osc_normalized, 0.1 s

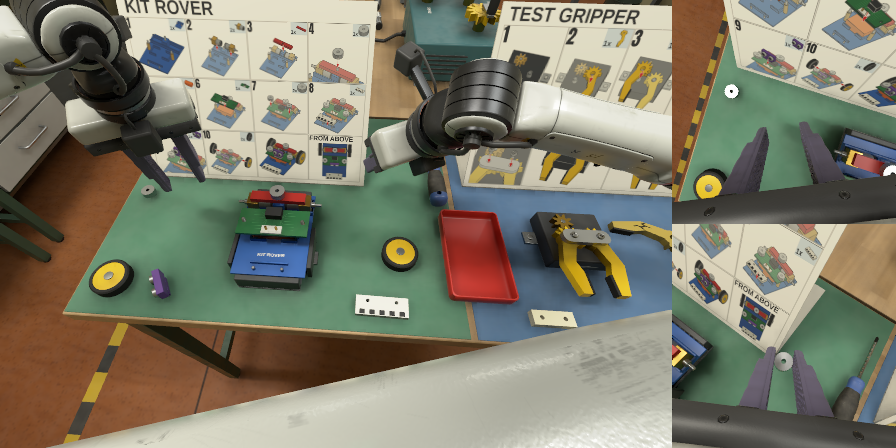R 512 -167 80, 56 13 -82, 23 -97 1, 24. L 529 163 93, 21 4 -98, 18 -98 0, 43. Base. Head -11 56. Camera 139 -14 470, 55 -11 -83, -20 -98 0

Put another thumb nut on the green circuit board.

[-0.090, 0.154, 0.049, -0.004, 0.003, 0.144, 1.00, 0.086, 0.129, -0.014, -0.013, 0.069, 0.111, 0.33, 0.000, 0.000, 0.000, 0.000, 0.000]
